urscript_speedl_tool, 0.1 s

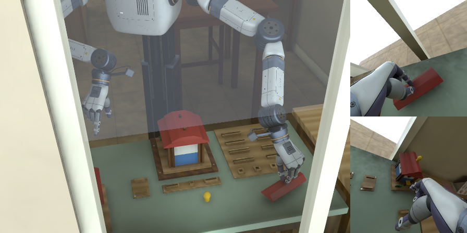R -288 866 1203, 0 100 0, -30 0 -95, 66, tips 15 -9 124, 15 100 125, 6 43 74, -10 40 66, -21 39 59. L 331 1012 1052, 0 100 0, -55 -1 83, 0, tips 15 -38 125, 16 -56 126, 6 -45 64, -10 -41 57, -22 -41 52. Base. Camera 1066, -2 57 82, 100 4 0

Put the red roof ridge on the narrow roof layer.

speedl(in_tool([0.000, 0.000, 0.000, 0.00, 0.00, 0.00]), a=5) # right
rq_move(81) # right
set_thumb([0.000, 0.000, 0.000]) # right
set_index([0.000, 0.000, 0.000]) # right
set_middle([0.000, 0.000, 0.000]) # right
set_ring([0.000, 0.000, 0.000]) # right
set_little([0.000, 0.000, 0.000]) # right
speedl(in_tool([0.003, 0.007, -0.118, 0.03, 0.01, 0.43]), a=5) # left
rq_move(255) # left
set_thumb([0.000, 0.000, 0.000]) # left
set_index([0.000, 0.000, 0.000]) # left
set_middle([0.000, 0.000, 0.000]) # left
set_ring([0.000, 0.000, 0.000]) # left
set_little([0.000, 0.000, 0.000]) # left
set_base([0.000, 0.000, 0.00])
